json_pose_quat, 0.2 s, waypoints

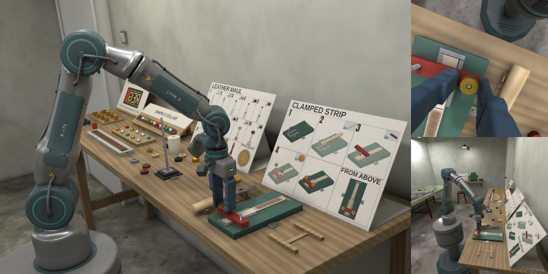R 398 -262 871, 1 5 -100, 16 99 5, 36. Camera -395 -1073 1434, 65 69 -30, 71 -70 -9
{"arm": {"position": [0.398, -0.262, 0.871], "rotation": [0.003, 0.080, 0.996, 0.026], "gripper": 0.036}}

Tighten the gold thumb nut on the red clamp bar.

{"arm": {"position": [0.389, -0.262, 0.870], "rotation": [-0.006, -0.162, 0.986, 0.032]}}
